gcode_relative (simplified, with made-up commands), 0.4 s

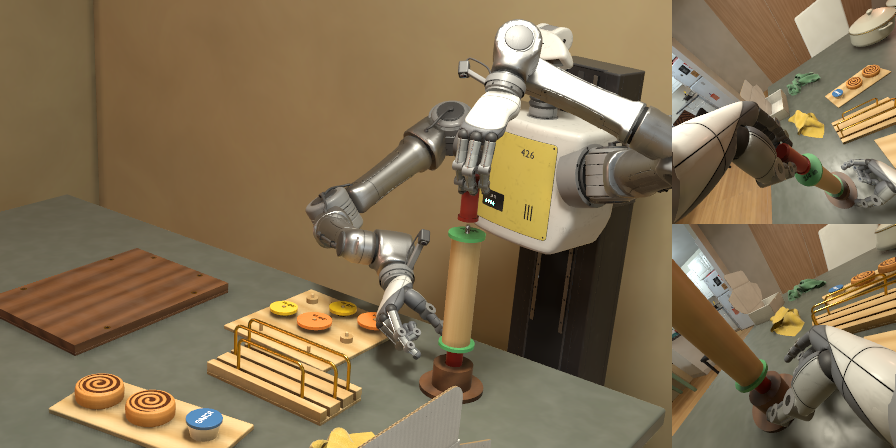R 627 292 68, -14 87 -47, 99 14 -4, 51, tips 11 5 134, 16 96 136, 7 47 80, -11 43 71. L 618 341 370, 2 1 -100, -91 -42 -2, 21, tips 15 -31 134, 25 -69 135, 7 -68 135, -11 -63 132. Base. Camera 1722 1375 822, -59 -73 -34, -79 61 5

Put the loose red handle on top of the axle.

T1 G91 G1 X-0.6 Y5.0 Z0.2 A0.0 B0.0 C0.0 S48.7
T1 M100 (thumb) -0.3 2.2 0.0
T1 M100 (index) 0.0 -2.8 0.0
T2 G91 G1 X0.0 Y1.2 Z-0.8 A0.0 B0.0 C0.0 S6.3
